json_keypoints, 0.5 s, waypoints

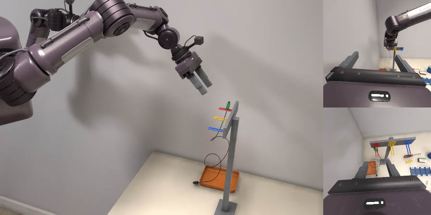R 674 -257 471, 38 -53 -75, -81 -58 0, 54. L 484 100 618, 71 -70 -7, -70 -69 -17, 110. Camera -39 -1101 987, 47 74 -48, 85 -53 0
{"right": {"points": [628.2, -193.3, 561.0, 704.4, -235.9, 470.8, 644.3, -278.9, 470.6]}, "left": {"points": [399.0, 184.0, 627.1, 438.9, 55.0, 607.1, 529.8, 145.1, 629.8]}}

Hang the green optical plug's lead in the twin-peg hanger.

{"right": {"points": [598.4, -151.9, 578.7, 696.1, -179.2, 488.5, 592.9, -253.0, 488.3]}, "left": {"points": [399.3, 184.7, 627.0, 439.3, 55.7, 607.0, 530.1, 145.8, 629.8]}}
